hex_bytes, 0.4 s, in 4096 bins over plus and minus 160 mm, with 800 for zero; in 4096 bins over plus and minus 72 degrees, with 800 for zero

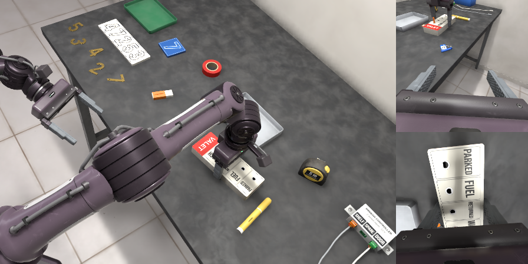R 165 837 480, 0 100 0, -71 0 -70, 75. L -214 784 547, 81 41 -42, -46 0 -89, 99. Camera 1705, 8 82 57, 100 -10 0

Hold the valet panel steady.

7AF9F280180080175E6B080080080080080080019A
